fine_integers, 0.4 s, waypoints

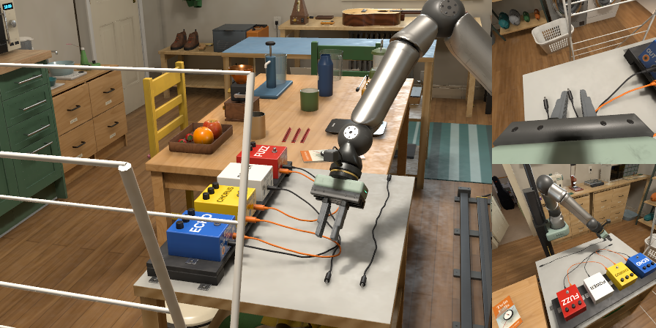R 326 -461 96, 66 -15 -74, -22 -97 0, 23. Base. Camera 1487 -242 712, -88 -30 -36, -31 95 -4
32636,-46073,9605,28382,-3213,11049,2324,0,0,0

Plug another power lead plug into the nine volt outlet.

34288,-45135,7703,29306,154,11482,2323,0,4,0
